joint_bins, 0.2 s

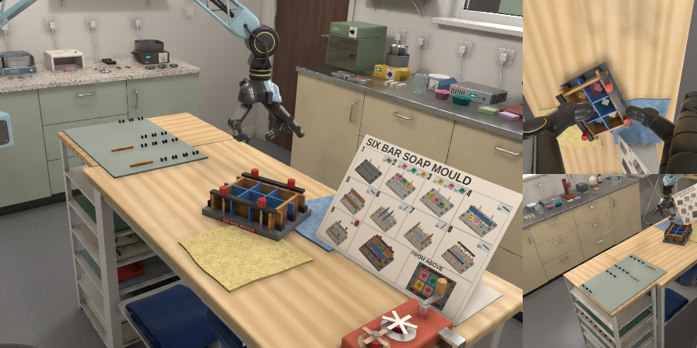R joints 26 48 -15 81 13 52 -16, 692 -466 194, -1 -2 -100, 88 -48 0, 49, tips 0 -38 159, 30 123 159, 0 35 161, -30 125 157. Torso joints 628. Camera -442 -1201 681, 77 49 -40, 55 -83 5

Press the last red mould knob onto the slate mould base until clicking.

127 123 127 127 127 134 129 83 128 128 128 128 129 127 128 128 128 128 128 128 128
